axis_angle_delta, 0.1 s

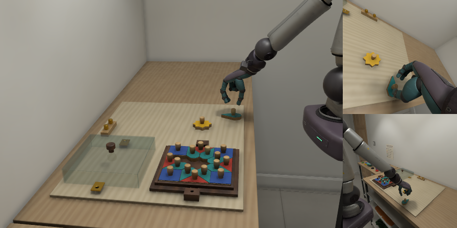R 370 -194 89, 1 0 -100, 73 -68 0, 33, tips 15 23 125, 23 71 126, 7 70 125, -10 41 66, -21 39 59. Base. Camera 684 1126 626, -6 -92 -40, -100 8 -4

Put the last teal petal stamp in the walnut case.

position: -0.5 -1.2 -1.5; rotation: -0.29 0.21 -0.93 1.2; gripper: 3.2; thumb: 0.0 0.0 0.0; index: 0.0 0.0 0.0; ring: 0.0 0.0 0.0; little: 0.0 0.0 0.0
base: 0.0 0.0 0.0
